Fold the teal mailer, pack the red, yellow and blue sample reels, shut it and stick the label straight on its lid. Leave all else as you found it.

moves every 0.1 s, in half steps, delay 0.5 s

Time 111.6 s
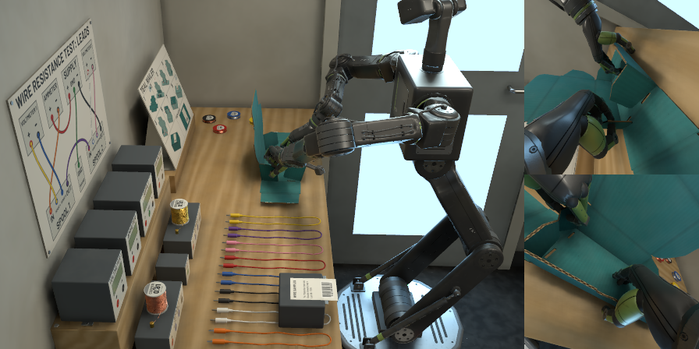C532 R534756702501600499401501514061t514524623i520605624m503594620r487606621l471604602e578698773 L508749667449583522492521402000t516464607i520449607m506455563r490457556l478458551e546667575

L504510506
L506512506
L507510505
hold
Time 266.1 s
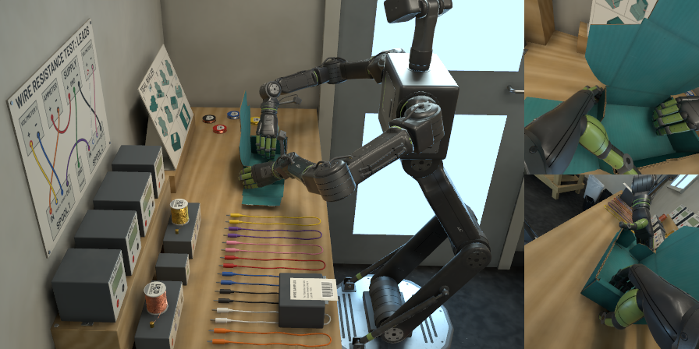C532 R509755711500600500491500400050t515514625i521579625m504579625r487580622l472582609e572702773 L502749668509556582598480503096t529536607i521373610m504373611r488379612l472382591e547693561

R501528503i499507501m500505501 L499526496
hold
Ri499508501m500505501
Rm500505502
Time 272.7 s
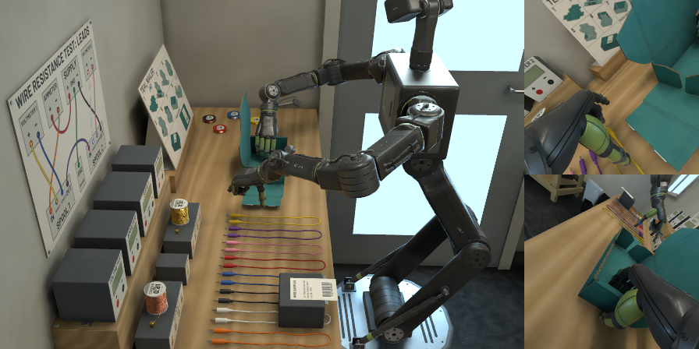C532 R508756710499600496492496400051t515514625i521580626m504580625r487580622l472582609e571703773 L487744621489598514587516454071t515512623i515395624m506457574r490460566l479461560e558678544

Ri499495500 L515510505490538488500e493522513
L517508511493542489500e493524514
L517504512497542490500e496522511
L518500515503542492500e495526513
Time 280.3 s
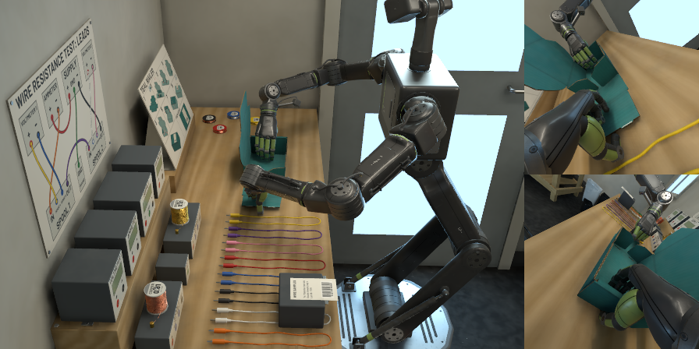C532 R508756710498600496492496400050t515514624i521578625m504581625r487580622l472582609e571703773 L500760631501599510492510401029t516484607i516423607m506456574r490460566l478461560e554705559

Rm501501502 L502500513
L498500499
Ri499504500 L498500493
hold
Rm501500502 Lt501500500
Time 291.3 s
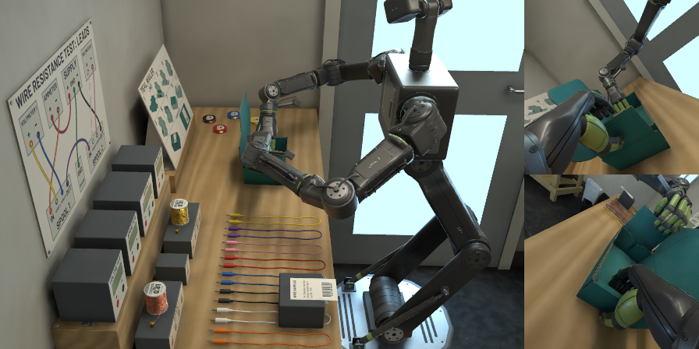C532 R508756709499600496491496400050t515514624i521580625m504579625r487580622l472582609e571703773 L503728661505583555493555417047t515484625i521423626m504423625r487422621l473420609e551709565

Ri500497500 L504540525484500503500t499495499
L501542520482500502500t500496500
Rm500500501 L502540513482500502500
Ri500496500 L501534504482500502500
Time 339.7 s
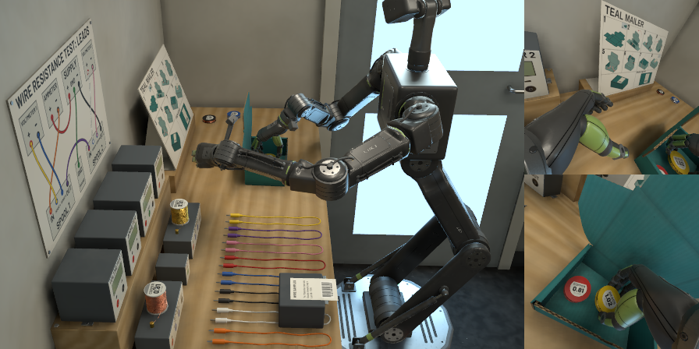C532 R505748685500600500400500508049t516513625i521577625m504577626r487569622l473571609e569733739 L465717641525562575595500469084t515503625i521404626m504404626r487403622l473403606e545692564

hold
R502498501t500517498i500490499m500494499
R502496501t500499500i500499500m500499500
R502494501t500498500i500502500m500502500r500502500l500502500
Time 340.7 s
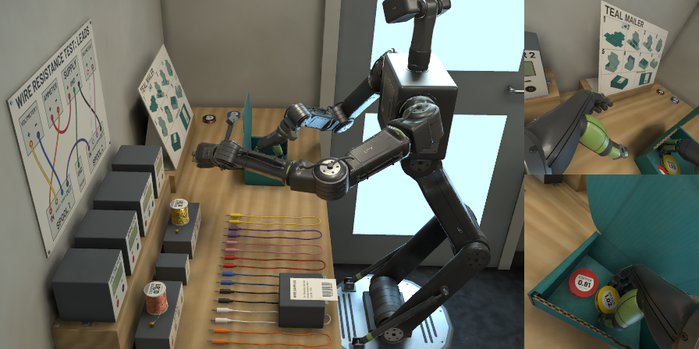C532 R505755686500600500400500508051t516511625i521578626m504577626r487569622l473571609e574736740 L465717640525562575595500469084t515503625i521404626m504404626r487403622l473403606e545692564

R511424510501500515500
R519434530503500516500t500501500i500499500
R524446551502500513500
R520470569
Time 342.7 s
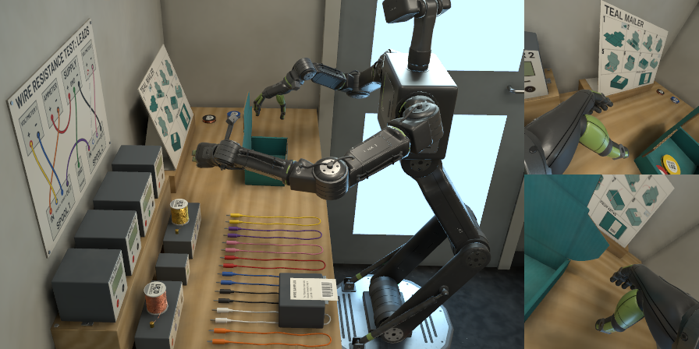C532 R507731742489599502402488517078t515500624i521593625m504594626r487593621l472594607e596717777 L465717641525562575595500469084t515503625i521404626m504404626r487403622l473403606e545692564

R443508582507504498500
R437516575505504498500
R431526567503502497500
R426530565503502497500
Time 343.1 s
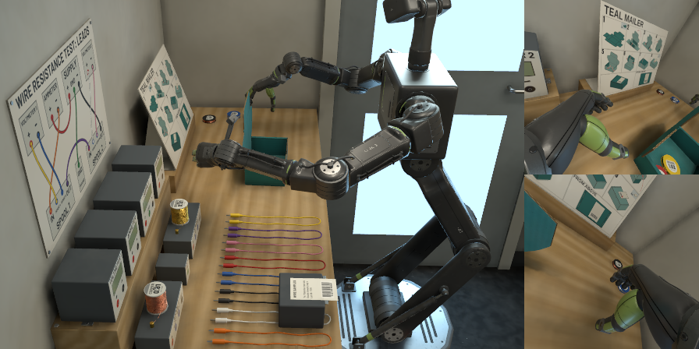C532 R497733764493600505403492523078t515500624i521593625m504594626r487593621l472595607e593713778 L465717641525562575595500469084t515503625i521404626m504404626r487403622l473403606e545692564

R430526558503502497500
R458514534
hold
hold
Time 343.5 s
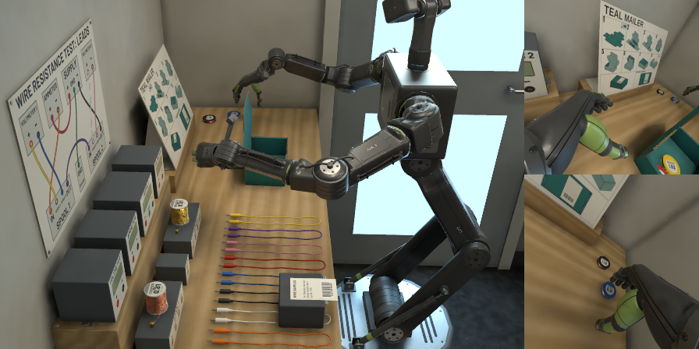C532 R484736782496600508404494526078t515500624i521593625m504594626r487594621l472595607e583711775 L465717641525562574595500469084t515503625i521404626m504404626r487403622l473403606e545692564

hold
hold
hold
R499498496
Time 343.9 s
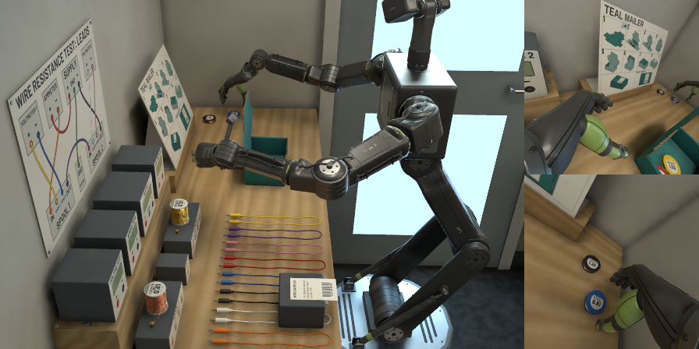C532 R470742795499600508404497527078t515500624i521593625m504594626r487594621l472595607e568706768 L465718641525562574595500469084t515503625i521404626m504404626r487403622l473403606e545692564

hold
hold
hold
hold
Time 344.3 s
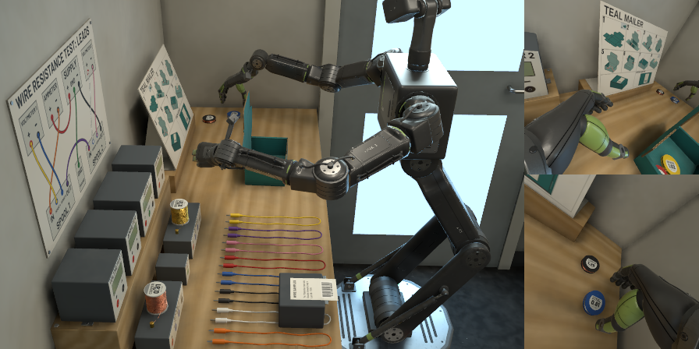C532 R471742795499600509404496527078t515500624i521593625m504594626r487594621l472595607e568707768 L466717641525562574595500469084t515503625i521404626m504404626r487403622l473403606e545692563

hold
R501512498501502498500
R501526496499502496500
R501532496499500496500
R501532496499500496500
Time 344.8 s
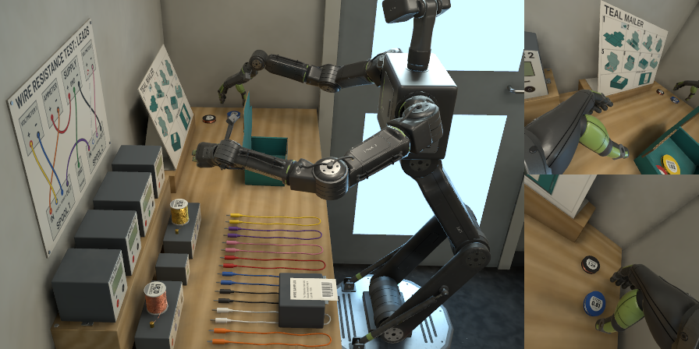C532 R470742794499600509404496527078t515500624i521593625m504594626r487594621l472595607e568707768 L465717641525562575595500469084t515503625i521404626m504404626r487403622l473403606e545692564

R501534496
R503534499
R503526499
R503516497
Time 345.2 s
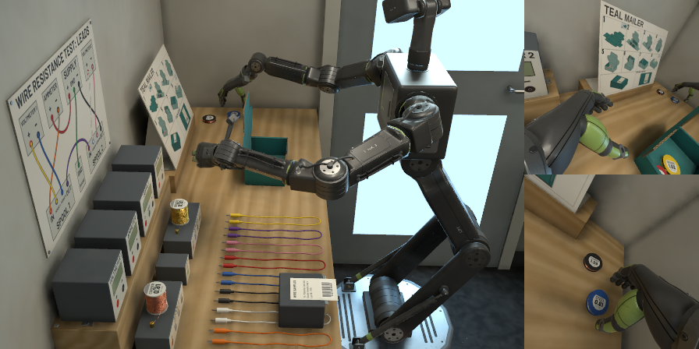C532 R470746794501600509404498528078t515500624i521593625m504594626r487594621l472595607e567707767 L465717641525562575595500469084t515503625i521404626m504404626r487403622l473403606e545692564

hold
hold
R503498499
hold
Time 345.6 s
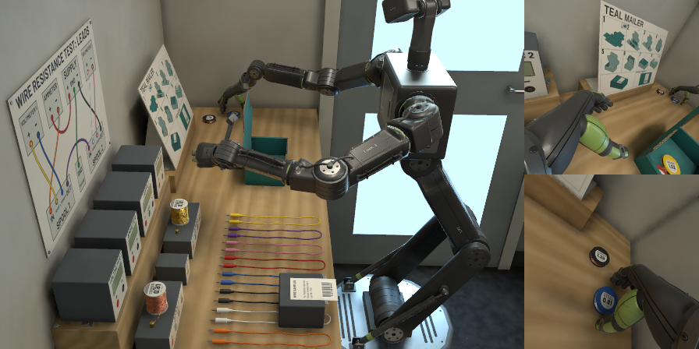C532 R470755794503600509404500528078t515500624i521593625m504594626r487594621l472595607e566709765 L465717641525562575595500469084t515503625i521404626m504404626r487403622l473403606e545692564

Rt500506500i500494500m500494500r500494500l500489502
Rt500512500i500488500m500488500r500488500l500481502
Rt500512500i500488500m500488500r500488500l500483502
Rt500511500i500488500m500488500r500488500l500486500
Rt500510500i500488500m500488500r500488500l500494500
Rt500505500i500488500m500494500r500488500l500495500
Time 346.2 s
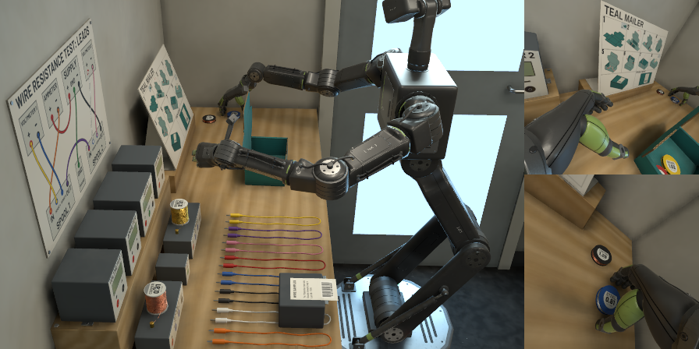C532 R470756794502600509404500528078t515500624i521593625m504594626r487594621l472595607e566710764 L465717641525562575595500469084t515503625i521404626m504404626r487403622l473403606e545692564

Rt500499500i499500500m501499499r500498500l500504500
Rt501513498i500497499m501497498
Rt502526495i500491498m501494498
Rt502533492i500485497m500491497
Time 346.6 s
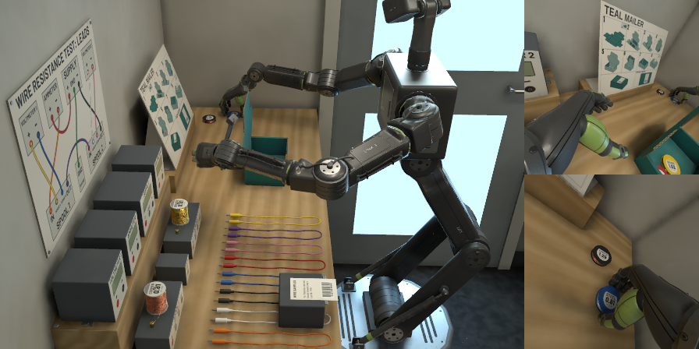C532 R470756794502600509404500528054t515513625i521582625m504580626r487580621l472574609e566710764 L465717641525562575595500469084t515503625i521404626m504404626r487403622l473403606e545692564

Rt502530493m500489498
Rt502531492i499481497m500486497r500497500l500498500
hold
Rl500498500
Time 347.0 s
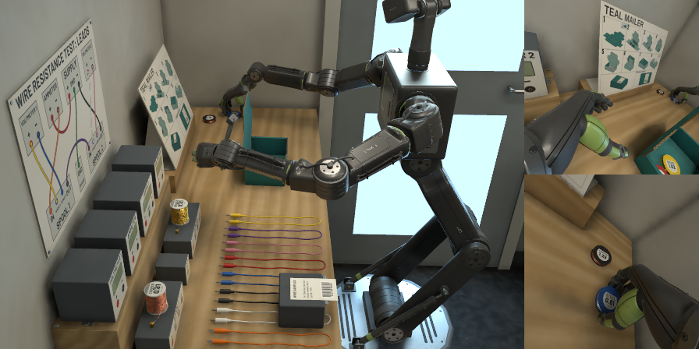C532 R470756794502600509404500528051t515512625i521578625m504578626r487573622l472574609e566710764 L465717641525562575595500469084t515503625i521404626m504404626r487403622l473403606e545692564

hold
R503498499
R503486499
R504470495
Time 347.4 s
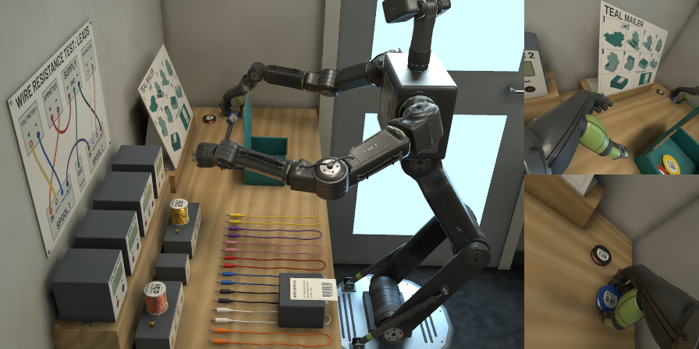C532 R470756794502600509404500528048t515516624i521579625m503579626r487572622l472574609e566710764 L465717641525562575595500469084t515503625i521404626m504404626r487403622l473403606e545692564

R510440484
R522424469499498502500
R540436453501494504500
R554456439501490504500
R561468437501490504500
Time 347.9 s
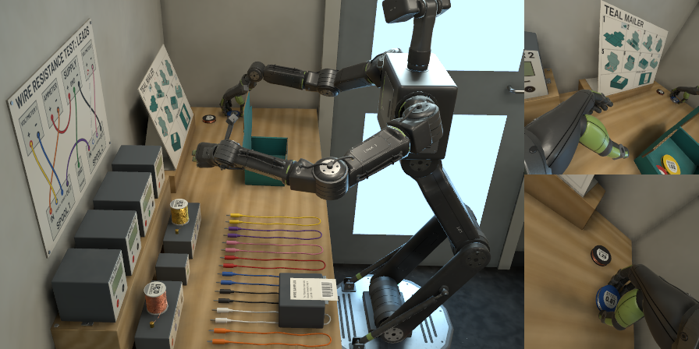C532 R470755794503600509404500527048t515516624i521579625m503579626r487571622l472573609e566709764 L465717641525562575595500469084t515503625i521404626m504404626r487403622l473403606e545692564

R562470435500488506500
R562470433500488506500e559502530
R562470433500488506500
R559476425501486504500
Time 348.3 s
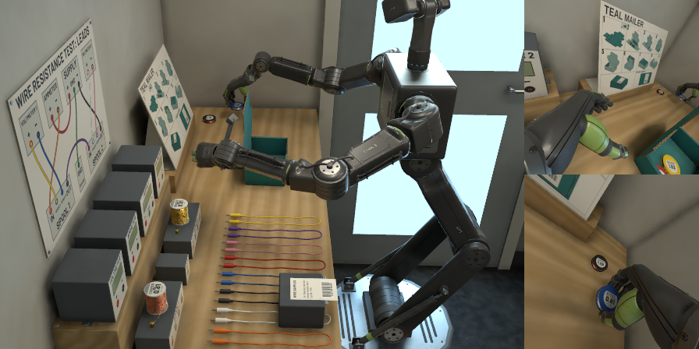C532 R476742787500600509403498525048t515516624i521579625m503579626r487571622l472573609e572710769 L465717641525562575595500469084t515503625i521404626m504404626r487403622l473403606e545692563

R555484418501486504500
R553488413501486504500
R553488413501484504500
R554488413501484503500
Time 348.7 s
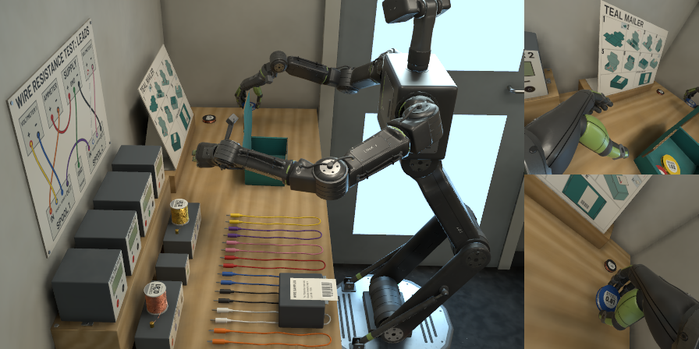C532 R487736775495599510402493517048t515516624i521579625m503579626r487571622l472573609e586712776 L465717641525562575595500469084t515503625i521404626m504404626r487403622l473403606e545692564

R553488413501484503500
R538490405499486502500t501531492
R524494398499486502500
R515494393499486502500
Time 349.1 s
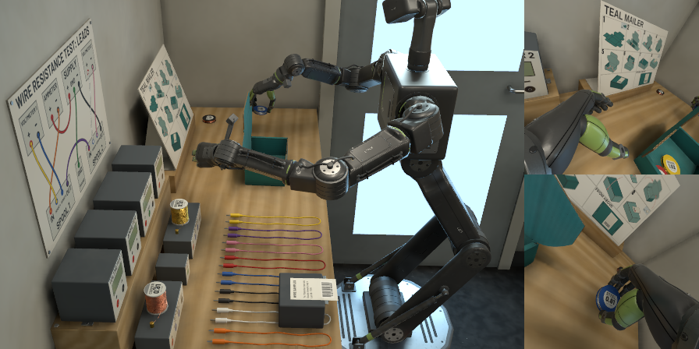C532 R500733756489599511401488506048t515516624i521579625m503579626r487571622l472573609e595713779 L465717641525562575595500469084t515503625i521404626m504404626r487403622l473403606e545692564

R512494394499486502500
R507496405500488500500
R496500416500490500500
R492502423499492497500
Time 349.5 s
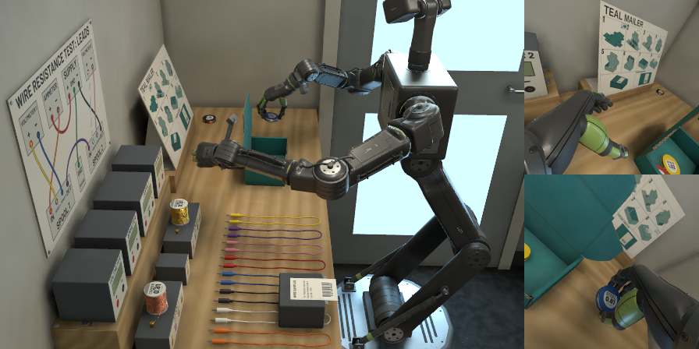C532 R509731736485598510401486495048t515516624i521578625m503579626r487571622l472573609e597715778 L466717641525562575595500469084t515503625i521404626m504404626r487403622l473403606e545692564

R490508426499494496500
R483528445501496490500
R479550469504498484500
R485566488502500482500
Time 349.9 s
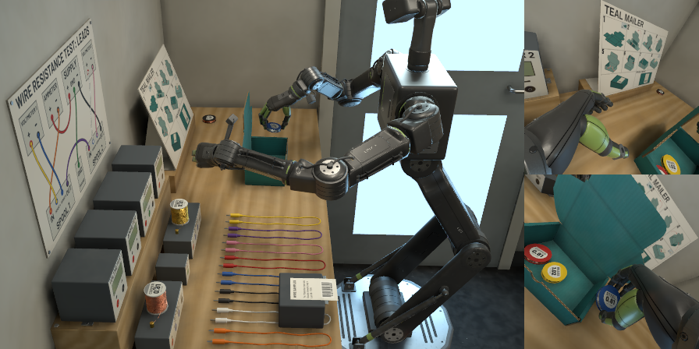C532 R511731714484598509402485485048t515516624i521578625m503579626r487571622l472573609e586723768 L465717641525562575595500469084t515503625i521404626m504404626r487403622l473403606e545692564

R495572496501500485500
R500566500
R502552501
R504536501500500500500
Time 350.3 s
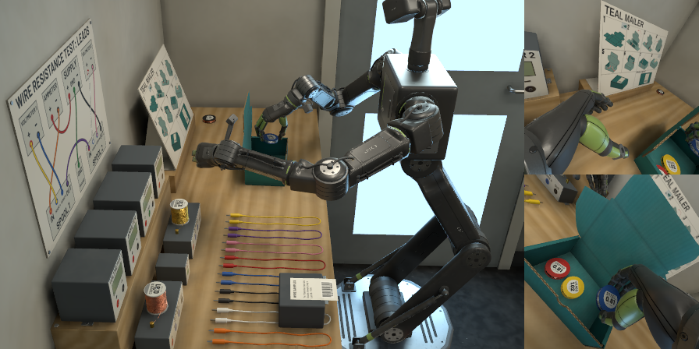C532 R507736701489599509402491482048t515516624i521578625m503579626r487571622l472573609e576727757 L465717641525562575595500469084t515503625i521404626m504404626r487403622l473403606e545692564

R502520501
R502508501
hold
hold
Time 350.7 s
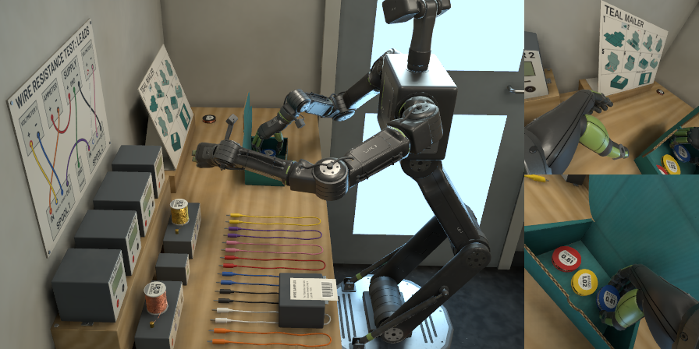C532 R506751700498599510402500481048t515516624i521578625m503579626r487571622l472573609e577730754 L465717641525562575595500469084t515503625i521404626m504404626r487403622l473403606e545692564

R502502501
R502514501
R502524501
R504524501
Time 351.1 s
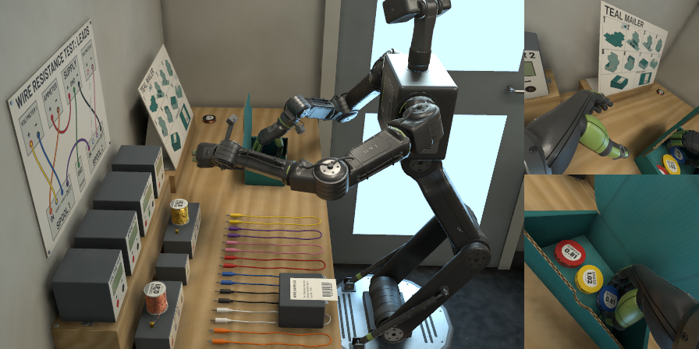C532 R506755700498599510402500481048t515516624i521578625m503579626r487571622l472573609e579732754 L465717641525562575595500469084t515503625i521404626m504404626r487403622l473403606e545692564

R504524501
hold
hold
hold
L500518530500498500500
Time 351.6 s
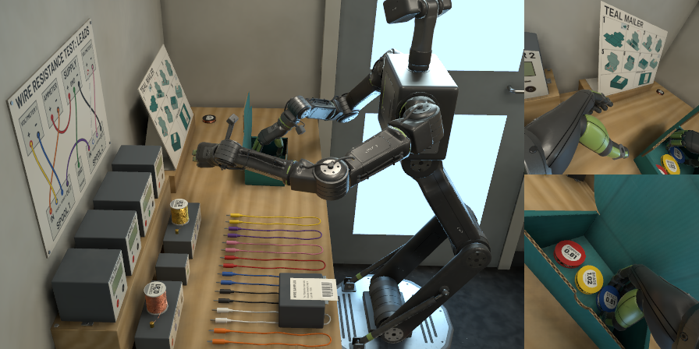C532 R506755700496599509402498481048t514515624i521577625m503578626r487571622l472573609e580732754 L466717641525562575595500469084t515503625i521404626m504404626r487403622l473403606e545692564

L499536557
L505538570
L512528566
L528518542
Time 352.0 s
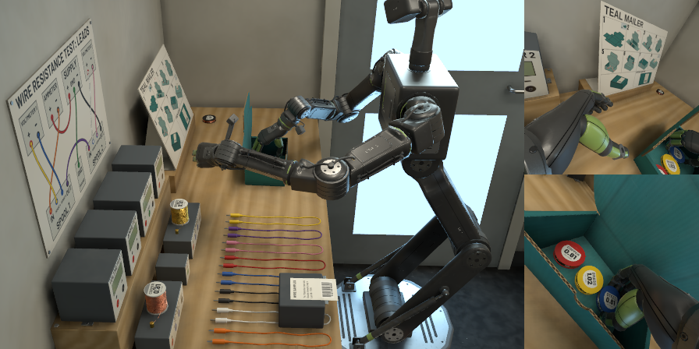C532 R506755700496599509402498482048t514514624i521577625m503578626r487571622l472573609e580732754 L466717641525562575595500469084t515503625i521404626m504404626r487403622l473403606e545692564

R506522502 L538508513
L541502498e518490462
L545500499
L543498505
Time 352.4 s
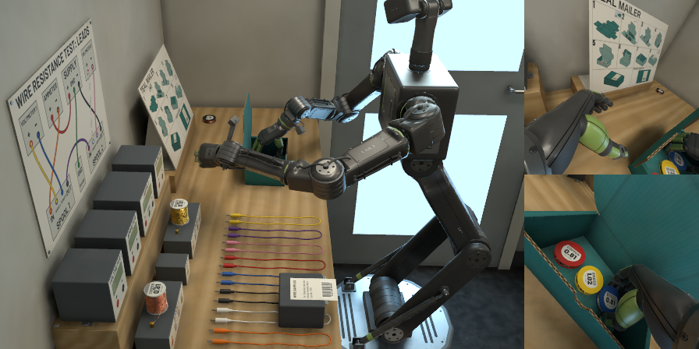C532 R506755700496600509402498482048t514514624i521577625m503577626r487571622l472573609e580732754 L466724652524562575595500469084t515503625i521404626m504404626r487403622l473403606e543695569

L541498510
L536498517t502504499
L531498522t503506499
L518498515
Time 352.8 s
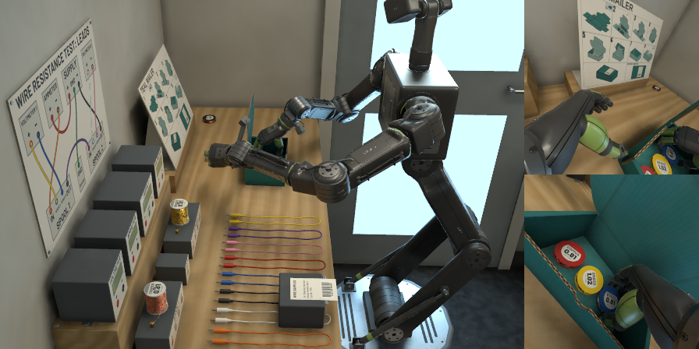C532 R506755700496599509402498482048t514514624i521577625m503577626r487571622l472573609e580732754 L474726655524562575595500470082t515501625i521404626m504404626r487403622l473403606e545696565

L508498507t504506499
hold
Lt503504499
hold
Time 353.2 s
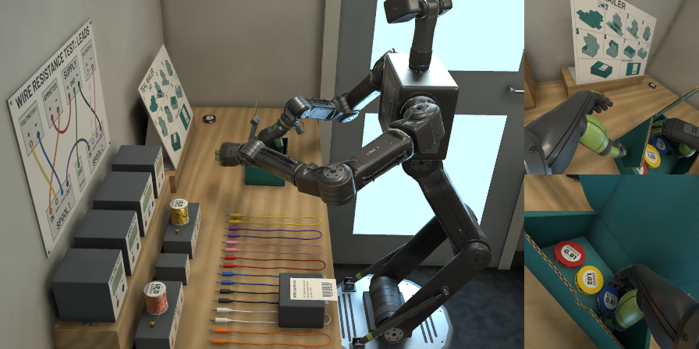C532 R506755700496599509402498482048t514514624i521577625m503577626r487571622l472573609e580732754 L482726657524562575595500470080t513499625i521404626m504404626r487403622l473403606e548694560

L502500505t501495500i500504500m500504500r500504500l500504502
L511500517t500493501
L520500528500498500500t500492501m500505500r500504500l500504502
L519498535t501493501i500503500m500505500r500505500l500504501
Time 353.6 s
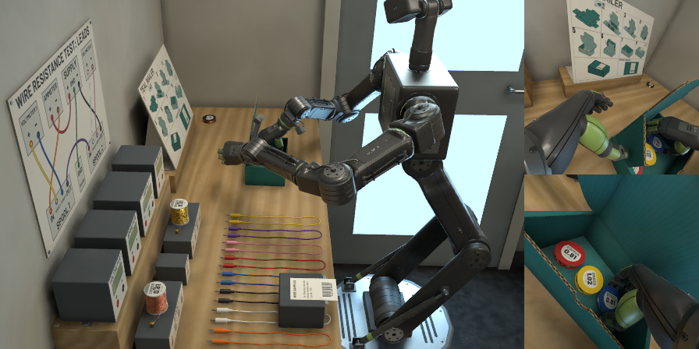C532 R506755700496599509402498482048t514514624i521577625m503577626r487571622l472573609e580732754 L484726659524562575595500469084t514503624i521404626m504404626r487403622l473403606e548694560

L513496534t501495500i500503500m500505500l500504501
L507498534t501496500i500503500m500505500r500505500l500505501
L502498535t501497500i500503500m500505500r500505500l499502500
L497496533t502496500i500503500m500505500r500505500l499499499
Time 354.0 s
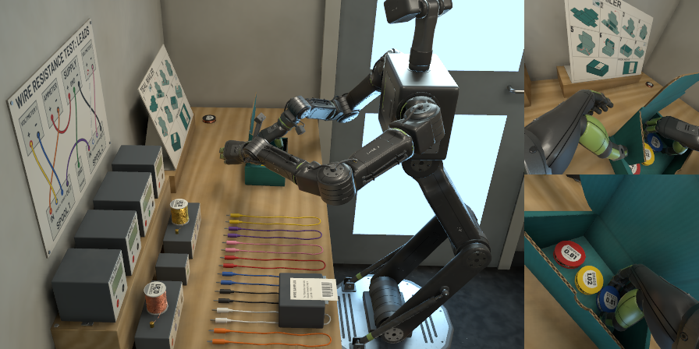C532 R506755700496599509402498482048t514514624i521577625m503578626r487571622l472573609e580732754 L485726660524562575595500469079t514501624i521407626m504407626r487406622l473406607e548694560

L492496529t502501500i500504500m500505500r500505500l499497498
L491498524m500505500r500505500l499497498
L491498520i500504500m500505500r500505500l499497498
L488498515i500504500m500506500r500505500l499492498
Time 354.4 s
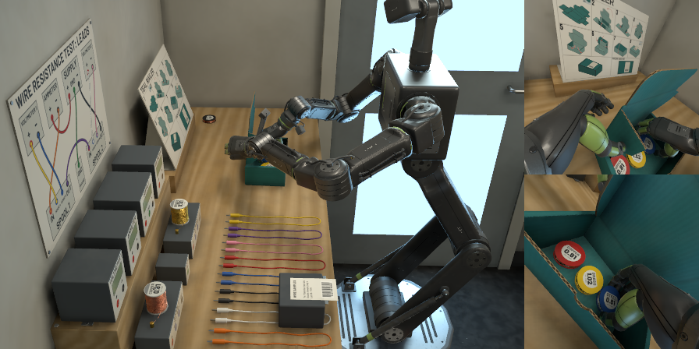C532 R506755700496599509402498482048t514514624i521577625m503578626r487571622l472573609e580732754 L488725668524562575595500470067t513494624i521411626m504414626r488412622l474416611e546692563

L490498511i500504500m500506500r500505500
L491500507i500504500m500506500r500505500e495494509
L492500504i500505500m500506500r500505500
L495498502i500505500m500506500r500505500
